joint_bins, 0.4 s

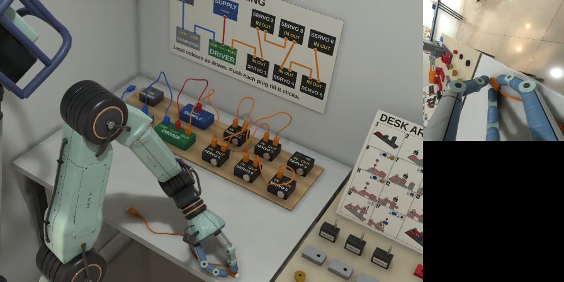R joints 14 -3 141 -69 55 -36, 233 -261 18, -17 -78 -61, 12 59 -80, 18, tips 0 -17 147, 15 7 147, -16 7 147. Torso joints 55. Base. Camera -564 -673 1152, 66 40 -64, 56 -83 5

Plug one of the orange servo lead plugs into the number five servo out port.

128 130 129 126 127 131 19 128 133 128 128 128 128 128 128 128 128 128 128 128
